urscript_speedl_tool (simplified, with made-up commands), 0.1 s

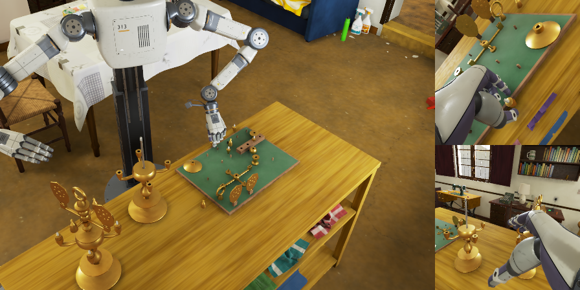R -533 977 1047, 65 72 24, 70 -44 -56, 96, tips 15 -12 123, 21 106 124, 4 106 125, -13 107 122, -28 104 102. L 32 1308 1489, 0 100 -1, -37 1 93, 17, tips 15 -25 124, 15 -69 126, 6 -44 74, -10 -40 66, -22 -39 60. Base. Camera 2156, 3 66 75, 100 -4 0

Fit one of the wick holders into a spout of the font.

right: speedl(in_tool([0.000, 0.000, 0.000, 0.00, 0.00, 0.00]), a=5)
right: rq_move(0)
right: set_thumb([0.000, 0.000, 0.000])
right: set_index([0.000, 0.000, 0.000])
right: set_middle([0.000, 0.000, 0.000])
right: set_ring([0.000, 0.000, 0.000])
right: set_little([0.000, 0.000, 0.000])
left: speedl(in_tool([0.000, 0.000, 0.000, 0.00, 0.00, 0.00]), a=5)
left: rq_move(235)
left: set_thumb([0.000, 0.000, 0.000])
left: set_index([0.000, 0.000, 0.000])
left: set_middle([0.000, 0.000, 0.000])
left: set_ring([0.000, 0.000, 0.000])
left: set_little([0.000, 0.000, 0.000])
set_base([0.000, 0.000, 0.00])
